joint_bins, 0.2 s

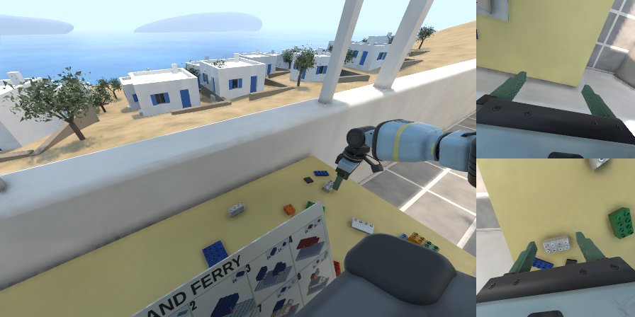R joints 128 79 -124 67 102 -67 -25, 434 -671 65, 1 0 -100, -19 98 0, 77. L joints 144 61 -83 99 107 -115 42, 463 368 399, 1 0 -100, 0 100 0, 110. Torso joints 377. Base. Head -31 37. Camera 200 -45 573, 69 -41 -60, -51 -86 0

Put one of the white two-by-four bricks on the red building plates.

116 109 133 104 141 130 118 179 128 128 128 128 128 128 128 255 128 128 128 128 128 128
